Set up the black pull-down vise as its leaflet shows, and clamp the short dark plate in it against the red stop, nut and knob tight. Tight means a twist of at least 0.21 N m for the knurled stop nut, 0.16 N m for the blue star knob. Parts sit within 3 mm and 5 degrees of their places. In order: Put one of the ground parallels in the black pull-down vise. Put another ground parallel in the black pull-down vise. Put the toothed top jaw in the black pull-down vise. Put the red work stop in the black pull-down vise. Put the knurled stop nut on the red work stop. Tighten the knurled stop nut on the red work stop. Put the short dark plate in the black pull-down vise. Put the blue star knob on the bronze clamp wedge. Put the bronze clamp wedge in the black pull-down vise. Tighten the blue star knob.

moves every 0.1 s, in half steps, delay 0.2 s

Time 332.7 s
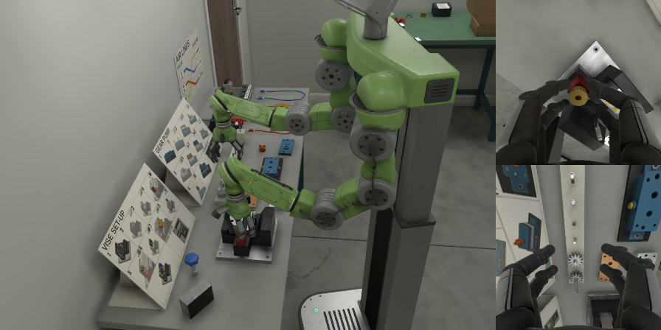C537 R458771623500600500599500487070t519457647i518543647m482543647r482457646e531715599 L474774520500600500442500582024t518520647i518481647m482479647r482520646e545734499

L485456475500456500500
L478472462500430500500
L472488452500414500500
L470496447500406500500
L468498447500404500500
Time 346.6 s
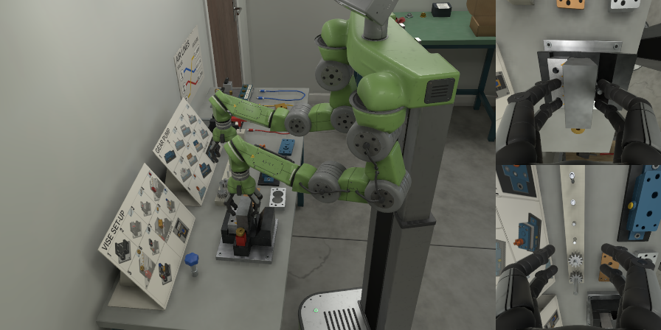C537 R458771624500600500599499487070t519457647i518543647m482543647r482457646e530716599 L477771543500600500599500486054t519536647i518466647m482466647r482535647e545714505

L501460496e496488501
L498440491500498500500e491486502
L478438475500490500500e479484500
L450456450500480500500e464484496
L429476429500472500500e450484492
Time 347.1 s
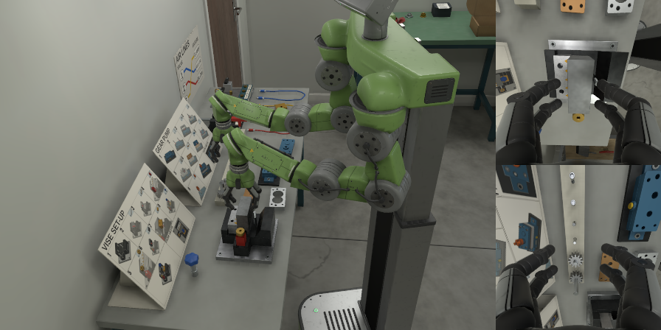C537 R458771624500600499599499487070t519457647i518543647m482543647r482457646e530716599 L476762542499600500599501487054t519535647i518465647m482465647r482535647e544712505

L422488418500470500500e448482487
L421494416500470500500
L420498418500470500500
L422500418499468502500
L424500419499468502500
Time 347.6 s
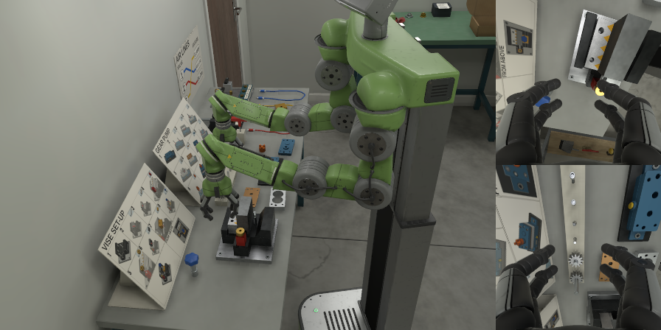C537 R458771624500600499599499487070t519457647i518543647m482543647r482457646e530716599 L457757523501600500599499512054t519535647i518465647m482465647r482535647e532707503

L427508422499470502500
L431520430499474502500
L444536442499478504500
L461552457499484504500
L480556475
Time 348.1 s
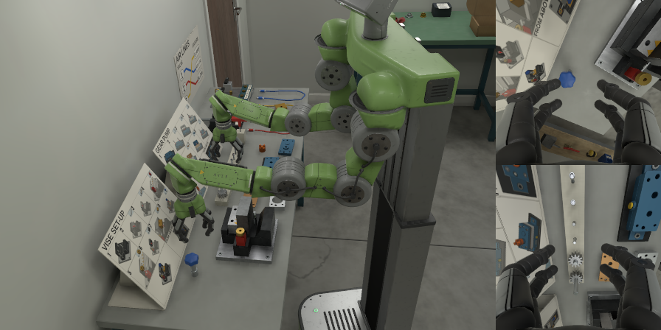C537 R458771624500600500599500487070t519457647i518543647m482543647r482457646e531716599 L438760504502600501593498537054t519535647i518465647m482465647r482535647e516703497

L493546489
L501530498499498504500
hold
L504502501499500502500
hold
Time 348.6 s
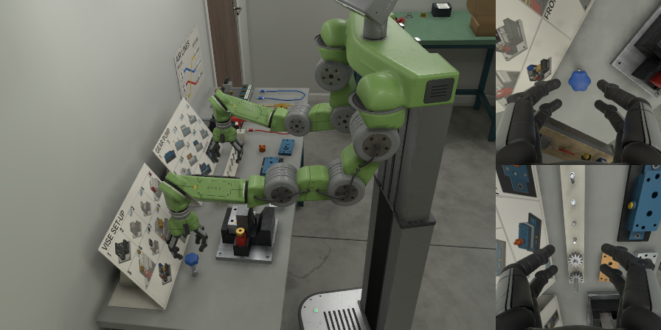C537 R458771624500600500599500487070t519457647i518543647m482543647r482457646e531716599 L434771499500600500590500543054t519535647i518465647m482465647r482535647e511706495

hold
hold
L502500499
L502500499
L502500499
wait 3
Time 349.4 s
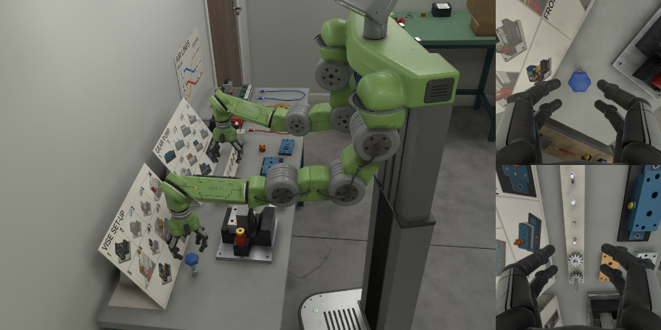C537 R458771624500600500599499487070t519457647i518543647m482543647r482457646e531716599 L434772499500600500591500542054t519535647i518465647m482465647r482535647e511707495

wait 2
Re498490499 L504506499500498500500t500497499i500504499m500504499r500496499e496490501
L504516501t500488498i500516497m500516497r500484497e496492501
Re498492501 L504528501500496500500t500497500i500504500m500504500r500496500e494504500
L504538501500494500500t500502501i500497501m500497501r500502501
L504536501t500505501
L504532501502498501500
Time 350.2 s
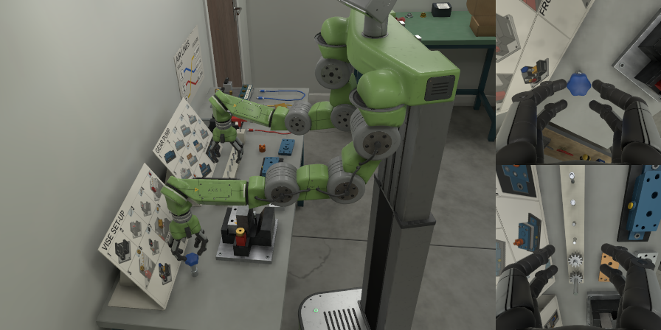C537 R458771624501600500599499487070t519457647i518543647m482543647r482457646e531715599 L434776500500600500590500544040t519529646i518473646m482473646r482527646e511706495

L504526499
L502520499r500501500
hold
hold
L502498499
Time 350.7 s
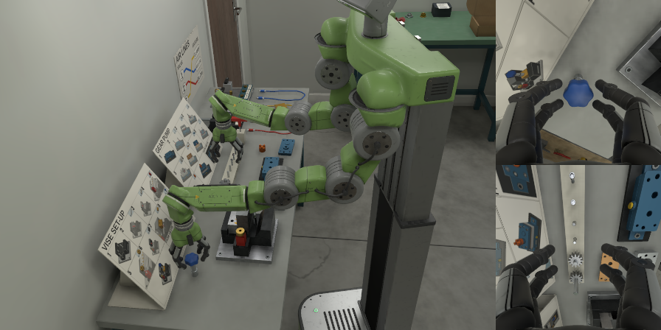C537 R458771624500600500599499487070t519457647i518543647m482543647r482457646e531715599 L434784500501600500589499546049t519533647i518468647m482468647r482532647e511709495

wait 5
Lt500494500i500505500m500506500r500494500
Lt500489500i500511500m500511500r500489500
Lt500488500i500512500m500512500r500488500
Lt500497499i500505499m500505499r500495499
Lt500488496i500517494m500517494r500483494
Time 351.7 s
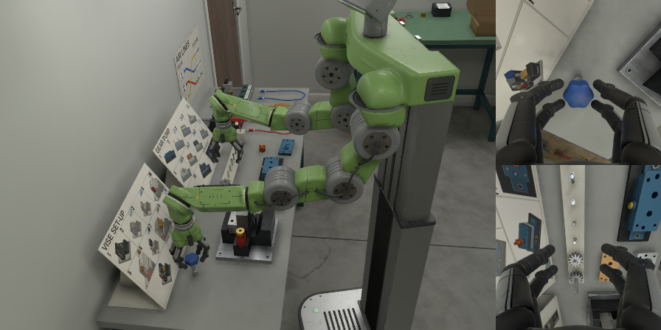C537 R458771624500600500599499487070t519457647i518543647m482543647r482457646e531715599 L434784500500600500589500546035t519525647i518474647m482475647r482525647e511709495

Lt500477490i500532485m500531485r500470485
Lt500475489i500534483m500534483r500466483
Lt499478490i500530486m500530486r500471486
R502498499500496500500 L502490499t499479491r500472487
R502498499500488500500 L502476499i500530486
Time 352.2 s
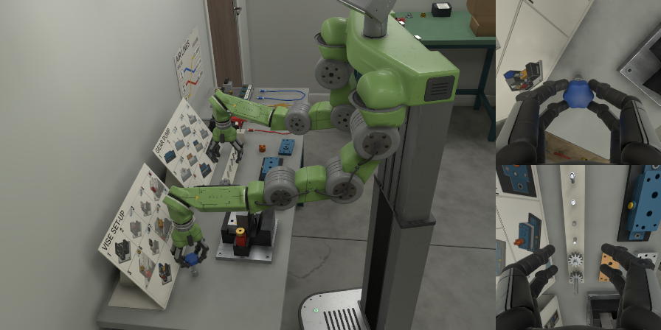C537 R458771624500600500599499487070t519457647i518543647m482543647r482457646e531715599 L434784500500600500589500546027t519521646i518478645m482479645r482520645e511709495

R502498499500478500500 L504454499
R502498499500466500500 L505428497500498500500
R502498499499462502500 L511410491500494500500t499476489i500534483m500533483r500468484
R502498499501470502500 L518404480500490500500t499473487i500538480m500537480r500464481
R504498499502482501500 L530414469501484498500t499470484i500542476m500541476r500460477
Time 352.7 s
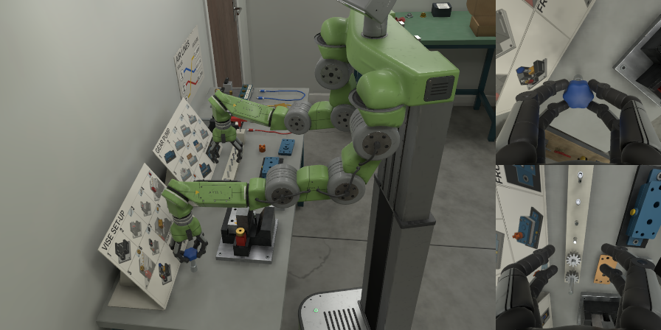C537 R458771623501600499600499505070t518457647i518543647m482543647r482457646e531714599 L434773500500600500589500546027t519521646i518478645m482479645r482520645e513705495

L538428457499476498500
L544448449499472498500t499471485e531488480
L546468445501470498500e533500479
L548480443501468498500
L548488443501468498500
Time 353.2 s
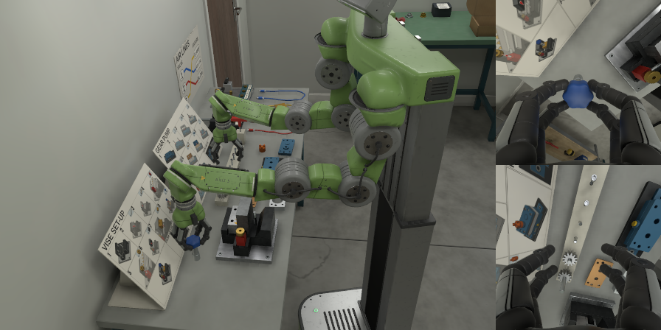C537 R458771624501600500599499517070t519457647i518543647m482543647r482457646e531713599 L443755491500600500579500562027t519521645i518478645m482480645r482519645e521701490

L548492445498470499500
L548494445498470499500
Re498498501 L548494445501470498500e532512484
L547492447501470498500
L547492447501470498500
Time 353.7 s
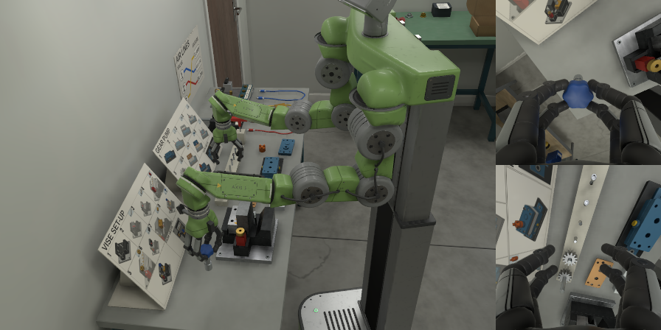C537 R458771623501600500599499516070t519457647i518543647m482543647r482457646e531713599 L453753478499600500561501579027t519521645i518478645m482480645r482519645e530701487

L547492447498470499500
L547494447498470499500
L546494449500472500500
L544492449501472498500
L544492449499470498500
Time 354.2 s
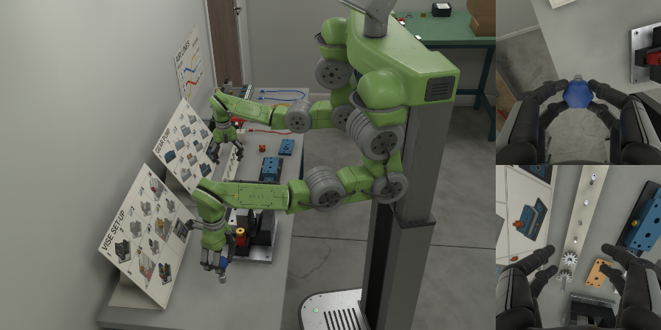C537 R458771623501600500599499516070t519457647i518543647m482543647r482457646e531713599 L466751463499600500535500594027t519521645i518478645m482480645r482519645e541703483

L538494455498474499500
L531496467500482500500
L520496481500490500500
L511498493
hold
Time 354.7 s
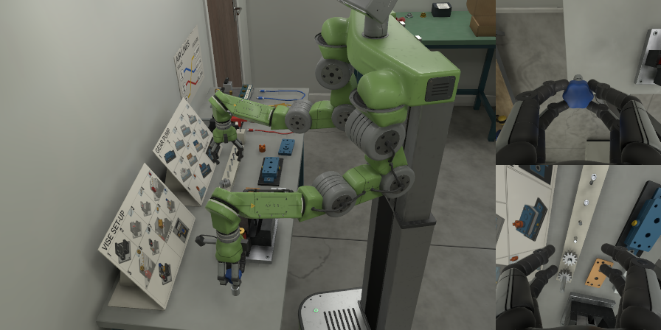C537 R458771623501600500599499516070t519457647i518543647m482543647r482457646e531713599 L475750453500600500516500599027t519521645i518478645m482480645r482519645e545705481

hold
Le487528494
Le487528494
hold
Li501542475r501462478
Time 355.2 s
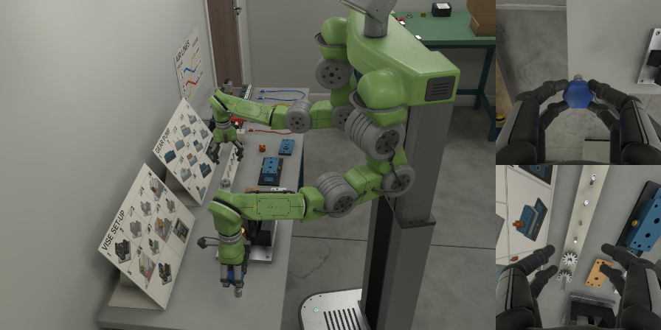C537 R458771623500600500599499516070t519457647i518543647m482543647r482457646e531713599 L476750452500600500514500599027t519521645i518478645m482480645r482519645e545705481

hold
B498494501
B495485503
B491473506
B487462508
L504492514 B484453510
B481446512
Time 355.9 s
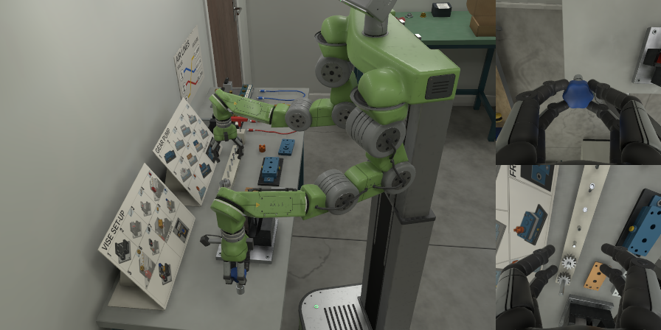C537 R459771630501600501598499518070t519457647i518543647m482543647r482457646e532713608 L479751459500600500513500599027t519521645i518478645m482480645r482519645e549705491

B480441513
B479438514
L501498498500498500500 B479438514
B480439513
B481444512
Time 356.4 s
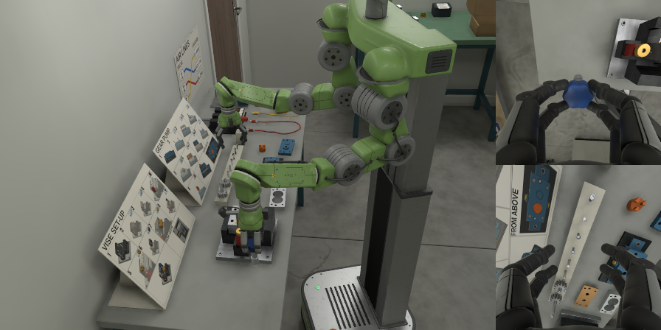C537 R461771654500600500598500522070t519457647i518543647m482543647r482457646e535713631 L489750484500600500509500600027t519521645i518478645m482480645r482520645e555705514

L502498499 B483450511
B486458509
B489468507
B493479504
B497490502
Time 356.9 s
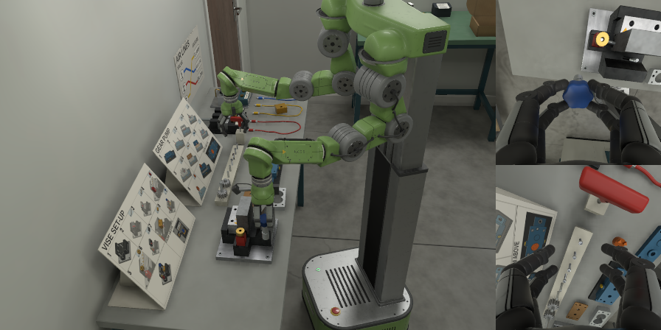C537 R462772679500600500597500526070t519457647i518543647m482543647r482457646e537713660 L497749510500600499504501600027t519521645i518478645m482480645r482520645e563705544

hold
hold
hold
hold
hold
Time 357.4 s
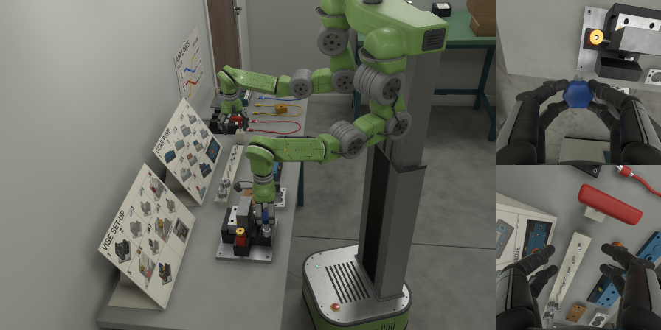C537 R462771679501600500596499526070t518457647i518543647m482543647r482457646e537713662 L497750510500600500503500600027t519521645i518478645m482480645r482520645e563705546

hold
hold
hold
hold
hold
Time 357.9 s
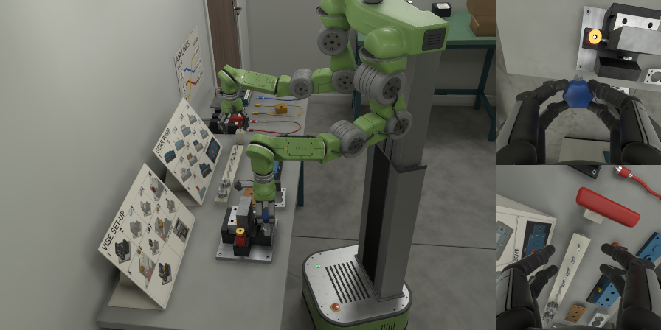C537 R462771680500600500596500526070t519457647i518543647m482543647r482457646e537713662 L497750511500600500503500600027t519521645i518478645m482480645r482520645e563705547

R504486501 L504498487
R508474509 L504498474500498500500i501542474m501540476r501462478e489508486
R519460528 L503498455500496500500i501542474m501540476r501462478
R529454548 L503498440500494500500i501542475m501540477r501462479
R541458573 L503496434500494500500i501542475m501540477r501462479
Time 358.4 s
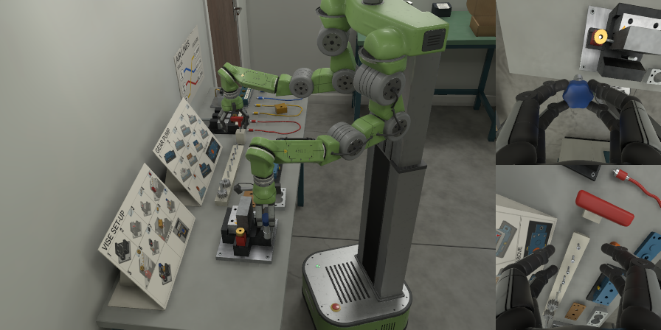C537 R463768681500600500596500526070t519457647i518543647m482543647r482457646e537712662 L497750507500600500503500600027t519521645i518478645m482480645r482520645e562706545

R552474586 L503498432499494502500i501542475m501540477r501462479
R556488594 L503498432499494502500i501542475m501540477r501462479
R557496596 L503498432i501542475m501540477r501462479
R556500598 L501498434498496499500i501542475m501540477r501462479
R555500598 L501498434498494499500i501542475m501540477r501462479
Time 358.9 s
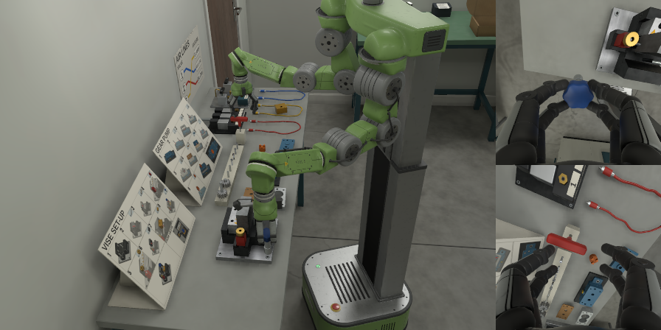C537 R474761701500600500596500526070t519457647i518543647m482543647r482457646e542708667 L498750490500600501497499600027t519521645i518478645m482480645r482520645e557705537

R555498596 L501498434498494501500i501542475m501540477r501462479
R556500594 L503498434498494501500i501542475m501540477r501462479
R557500596 L503498434499494502500i501542475m501540477r501462479
R555500596 L503498432499494502500i501542475m501540477r501462479
R555498596 L503498432i501542475m501540477r501462479
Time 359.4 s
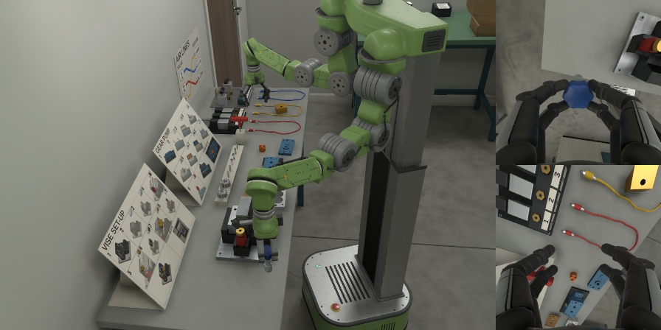C537 R489761728500600499596500526070t518457647i518543647m482543647r482457646e545706676 L498750470500600501492499600027t519521645i518478645m482480645r482520645e551702524

R555500596 L502498436498496501500i501542475m501540477r501462479
R555498596 L503498449498496499500i501542475m501540477r501462479
R555500596 L502498465498496499500i501542475m501540477r501462479
R554506593 L501498482i501542475m501540477r501462479
R552514591 Li501542475m501540477r502462479
